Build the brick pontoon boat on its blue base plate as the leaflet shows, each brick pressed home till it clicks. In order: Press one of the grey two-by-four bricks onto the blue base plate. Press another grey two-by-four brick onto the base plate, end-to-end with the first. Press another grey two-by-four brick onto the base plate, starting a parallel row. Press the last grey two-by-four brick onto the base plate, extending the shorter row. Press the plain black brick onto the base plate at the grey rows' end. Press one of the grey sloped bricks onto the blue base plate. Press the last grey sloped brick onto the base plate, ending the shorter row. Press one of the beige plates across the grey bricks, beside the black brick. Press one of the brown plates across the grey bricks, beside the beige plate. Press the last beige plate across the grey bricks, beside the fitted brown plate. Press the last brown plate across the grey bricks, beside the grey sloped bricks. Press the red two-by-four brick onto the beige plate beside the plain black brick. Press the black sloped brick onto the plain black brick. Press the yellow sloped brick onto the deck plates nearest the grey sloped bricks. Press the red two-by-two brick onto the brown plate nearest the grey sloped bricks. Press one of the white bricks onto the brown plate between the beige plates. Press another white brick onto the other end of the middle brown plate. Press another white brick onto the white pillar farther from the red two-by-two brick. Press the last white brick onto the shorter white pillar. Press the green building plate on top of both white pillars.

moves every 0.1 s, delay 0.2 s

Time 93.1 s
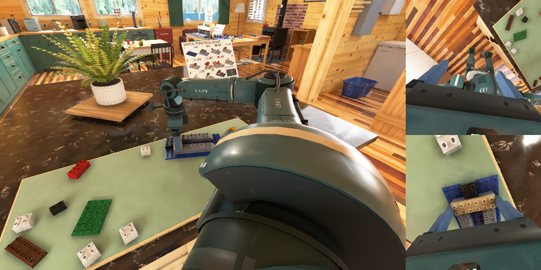C535 R475602389499600500486499599095e544540358 L421493222501600500544500590110e436474159 E436535

hold
hold
R499498500
R499492500500499500500
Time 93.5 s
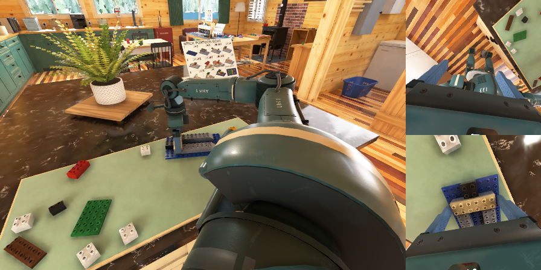C535 R476602389499600500486500599104e544540357 L421492222501600500544500590110e436474159 E436535

R498485498
R492484490500496500500
R484487480500493500506
R475491470500490500500
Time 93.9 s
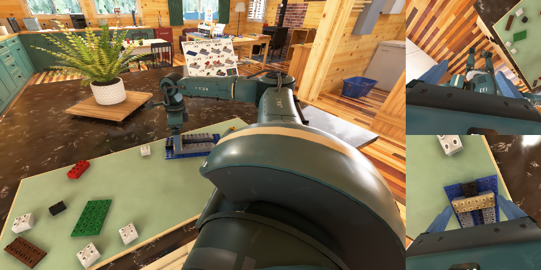C535 R475599388499600500485500599104e544540357 L421492222501600500544500590110e437474159 E436535

R470494463500488500500e482494505 Le500500500
R466497458500486500500e477492505
R465498457500486500500
R466500457500487500500
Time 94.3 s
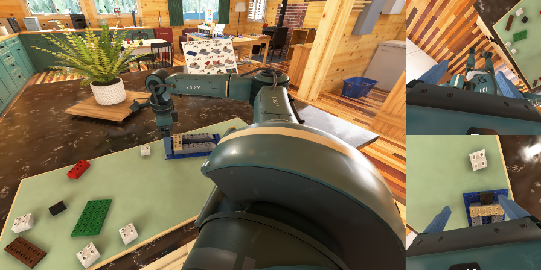C535 R466595376499600500472500596110e540538358 L421492222501600500544500590110e436474159 E436535

R466500457500487500500
R465500457499486500500
R465500457499486500500
R465500458500487500500
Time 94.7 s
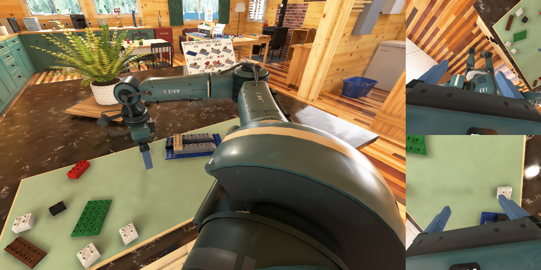C535 R454594360499600500455499589110e527536360 L421492222501600500544500590110e437474159 E436535

R466500457500486500500e457493495
R466501457500486500500
R465500457500486501500
R465500457499486501500
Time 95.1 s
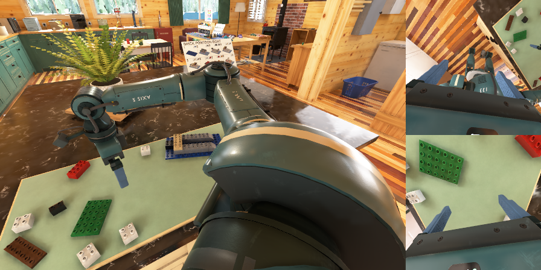C535 R437594340500600500436500577110e510534359 L421492222501600500544500590110e437474159 E436535

R465500457499486500500
R466500457500487500500
R466501457500487500500
R467502459500487501500
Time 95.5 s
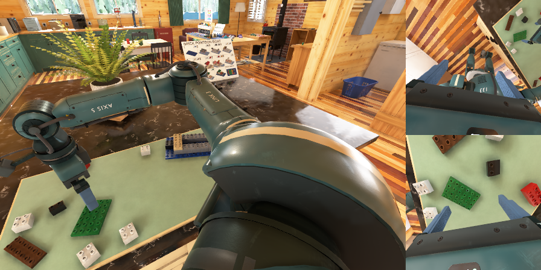C535 R424594324499600500423500564110e490534353 L421492222501600500544500590110e437474159 E436535

R468503460500487501500e463499473
R473504467500489501500
R479505474500491500500
R487507484500495500500
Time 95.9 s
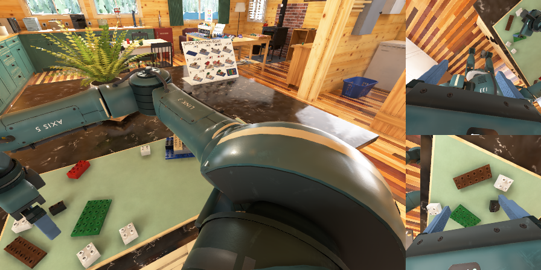C535 R408595303500600500411500545110e472534342 L421492222501600500544500590110e437474159 E436535

R493507492500497501500
R498506498
hold
R500501500
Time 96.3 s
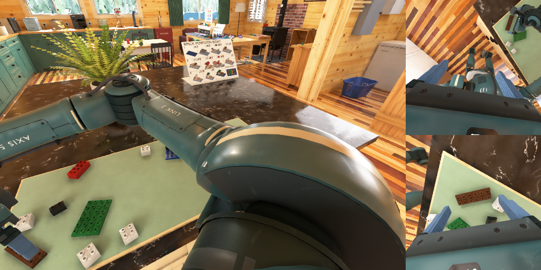C535 R402598295500600501407499537110e465536335 L421493222501600500544500590110e437474159 E436535

hold
hold
hold
R501506500
R501512501
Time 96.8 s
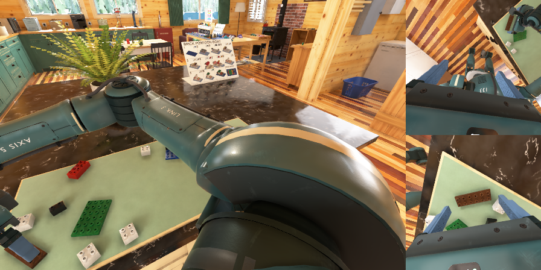C535 R402599295499600501407499537110e465536335 L421493222501600500544500590110e436474159 E436535

R500516501
R500517501
R500515500
R500511500500500500460
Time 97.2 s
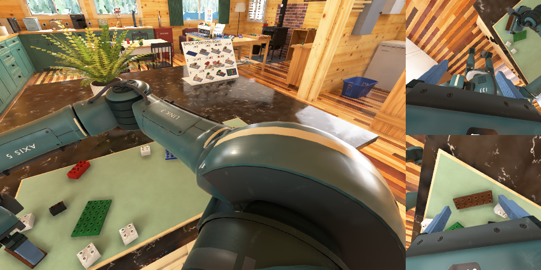C535 R402604296499600500407499537110e465538335 L421493222501600500544500590110e436474159 E436535

R500507499500500500460
R500505499500500500460
R500502500500500500460
R500502500500500500490
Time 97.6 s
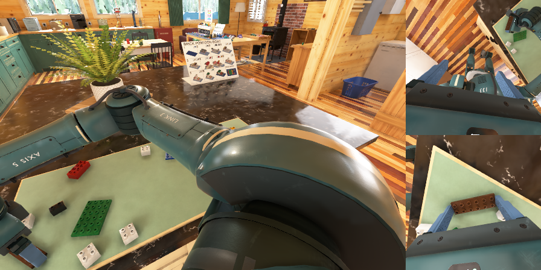C535 R402608295499600501407499537095e465541335 L421493222501600500544500590110e436474159 E436535

R500502500500500500490
R500502500500500500490
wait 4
R500493500
R500484501
R502475503500502500500
R507473508500505500500
